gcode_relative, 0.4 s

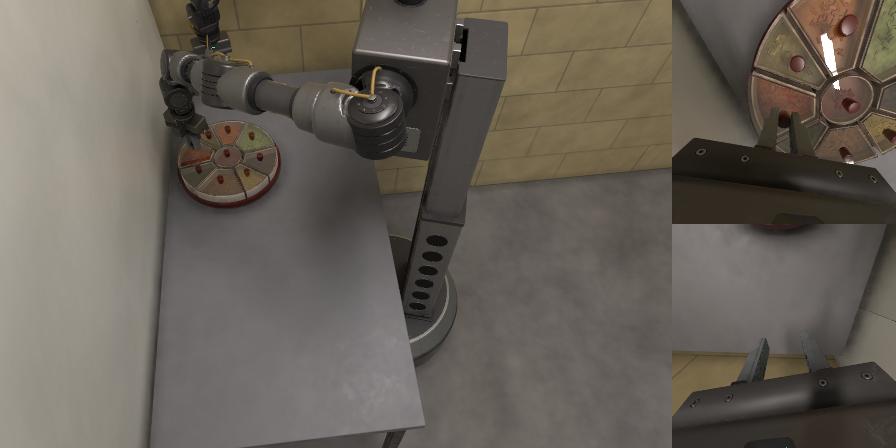R 630 -271 126, 0 0 -100, 84 55 0, 44. L 616 9 96, 1 0 -100, -96 28 -1, 16. Base. Camera 7 934 1257, 11 -53 -84, -98 -19 0

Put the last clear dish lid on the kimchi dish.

T2 G91 G1 X0.5 Y1.0 Z-6.4 A0.0 B0.0 C0.0 S0.3
